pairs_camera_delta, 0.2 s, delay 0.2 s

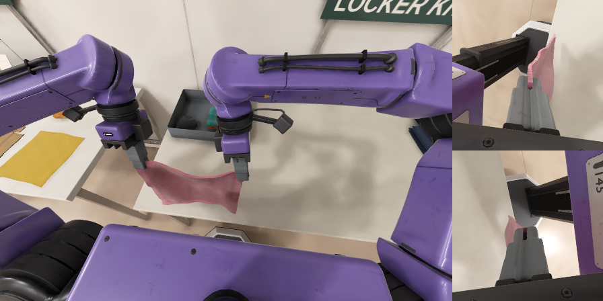R 39 56 366, 16 82 55, -13 57 -81, 3. L -211 31 380, -2 82 58, 11 -57 81, 3. Base. Head 7 57. Camera 1485, 0 -54 -84

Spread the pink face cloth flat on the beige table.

R: position x=-3 y=+8 z=-3 rotation rx=-5.1 ry=-1.2 rz=-0.5 grip=-3 | L: position x=-3 y=+9 z=-3 rotation rx=-4.7 ry=-1.5 rz=+1.7 grip=-3 | base forward=+0 left=+0 turn_left=+0.0 | head pan=-0.1 tilt=+0.0
